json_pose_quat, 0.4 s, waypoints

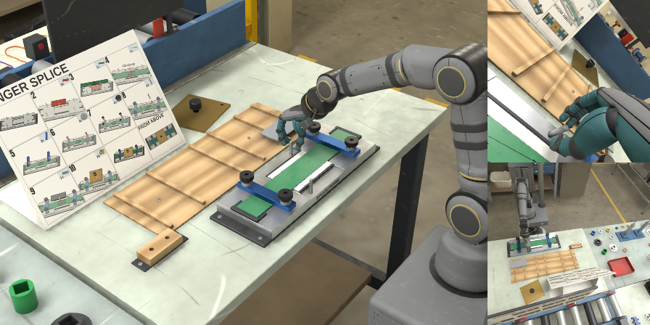R 528 -44 52, 0 0 -100, 100 -9 0, 24, tips 13 21 105, 20 58 106, 6 58 105. Base. Camera -256 1040 953, 53 -62 -58, -77 -64 -2
{"arm": {"position": [0.528, -0.044, 0.052], "rotation": [0.001, 0.739, 0.674, 0.001], "gripper": 0.024, "thumb": [0.013, 0.021, 0.105], "index": [0.020, 0.058, 0.106], "middle": [0.006, 0.058, 0.105]}, "base": [0.000, 0.000, 0.000]}

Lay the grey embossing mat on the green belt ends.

{"arm": {"position": [0.550, -0.066, 0.084], "rotation": [0.002, 0.727, 0.687, 0.001], "gripper": 0.068, "thumb": [0.013, -0.001, 0.105], "index": [0.020, 0.079, 0.106], "middle": [0.006, 0.079, 0.105]}}
